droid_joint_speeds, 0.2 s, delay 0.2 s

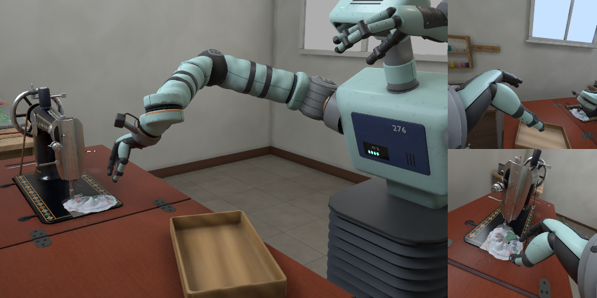R joints 124 62 -102 83 -148 113 -65, 708 -314 84, 44 -5 -90, -11 -99 0, 19, tips 13 17 104, 13 62 105, 5 36 62. L joints 83 85 -4 128 105 -80 116, 507 158 360, 31 -77 -56, -94 -17 -29, 81, tips 13 10 103, 18 -89 104, 3 -89 105. Torso joints 73. Camera 1015 551 390, -55 -79 -27, -82 58 -1

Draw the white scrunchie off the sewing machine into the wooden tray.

[-0.27, -0.17, 0.06, -0.47, 0.03, -0.30, -0.01, 0.76, 0.000, 0.000, 0.000, 0.000, 0.000, 0.000, 0.000, 0.000, 0.000, -0.02, 0.01, 0.03, 0.01, 0.01, 0.01, 0.00, 0.00, 0.000, 0.000, 0.000, 0.000, 0.000, 0.000, 0.000, 0.000, 0.000, 0.000]
